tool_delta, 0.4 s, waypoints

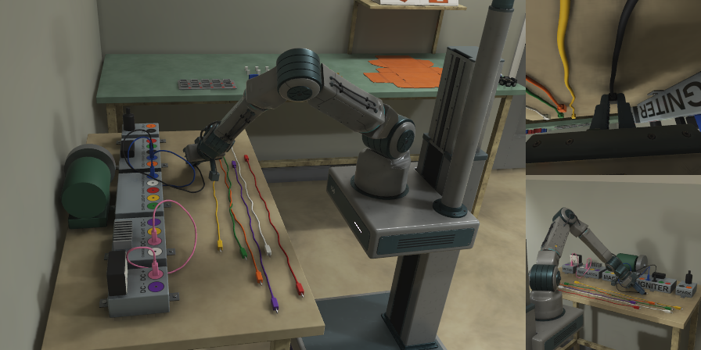R -172 757 1467, -38 67 64, -88 -5 -47, 11. Base. Camera 1580, 2 48 88, 100 -5 0

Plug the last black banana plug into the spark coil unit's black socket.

R458502420504523547489 B500500500
